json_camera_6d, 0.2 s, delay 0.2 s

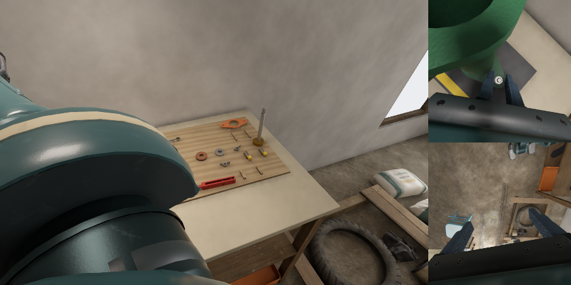R 489 276 -36, 0 76 64, -58 -52 62, 110. L -526 85 732, -45 43 78, 58 -52 62, 22. Base. Head 54 40. Camera 616, 0 -76 -64
{"right": {"position": [0.489, 0.276, -0.036], "rotation": [-0.812, 0.376, -0.446, -0.583, -0.524, 0.621], "gripper": 0.110}, "left": {"position": [-0.526, 0.085, 0.732], "rotation": [-0.674, -0.738, 0.009, 0.582, -0.523, 0.622], "gripper": 0.022}, "base": [0.000, 0.000, 0.000], "head": [0.949, 0.700]}

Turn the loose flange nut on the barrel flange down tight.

{"right": {"position": [0.489, 0.276, -0.036], "rotation": [-0.812, 0.376, -0.446, -0.583, -0.524, 0.621], "gripper": 0.110}, "left": {"position": [-0.522, 0.079, 0.726], "rotation": [-0.675, -0.738, 0.009, 0.581, -0.524, 0.623], "gripper": 0.022}, "base": [0.000, 0.000, 0.000], "head": [0.947, 0.700]}
